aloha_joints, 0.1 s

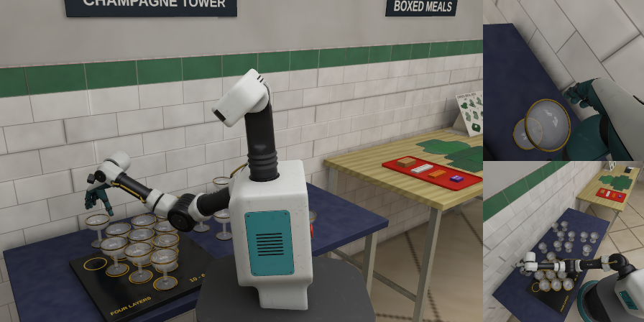R joints 55 25 66 9 -80 13, 648 -475 150, 0 0 -100, 90 -43 0, 96, tips 15 -12 123, 21 106 124, 4 107 125, -13 107 122, -28 104 102. Torso joints 261. Base. Camera 5 855 825, 8 -94 -33, -100 -9 0
[0.955, 0.429, 1.155, 0.155, -1.401, 0.229, 1.00, 0.015, -0.012, 0.123, 0.021, 0.106, 0.124, 0.004, 0.107, 0.125, -0.013, 0.107, 0.122, -0.028, 0.104, 0.102, 0.261, 0.000, 0.000, 0.000]

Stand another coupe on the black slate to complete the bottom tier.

[0.959, 0.426, 1.141, 0.150, -1.390, 0.227, 1.00, 0.015, -0.011, 0.123, 0.021, 0.106, 0.124, 0.004, 0.107, 0.125, -0.013, 0.107, 0.122, -0.028, 0.105, 0.102, 0.261, 0.000, 0.000, 0.000]
